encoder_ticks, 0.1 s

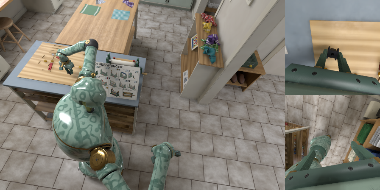R joints 123 76 -92 128 158 -132 103, 341 -332 273, 0 0 -100, 0 -100 0, 110. L joints 128 60 89 102 -81 -73 90, -56 642 80, 0 -1 -100, -76 65 0, 31. Torso joints 334. Base. Camera 125 -434 1219, 26 48 -84, 93 -35 9
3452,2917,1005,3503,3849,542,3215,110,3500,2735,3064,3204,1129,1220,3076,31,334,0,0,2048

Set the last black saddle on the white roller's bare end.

3453,2917,1005,3506,3850,541,3217,110,3500,2737,3063,3203,1128,1218,3077,0,334,-23,15,2037
